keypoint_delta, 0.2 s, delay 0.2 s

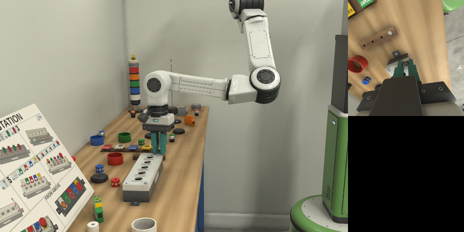R -59 394 1163, 0 100 0, 95 0 -33, 16. Base. Camera 459, -1 23 97, 100 3 0

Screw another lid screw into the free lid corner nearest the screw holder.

R500499500502501470496501530
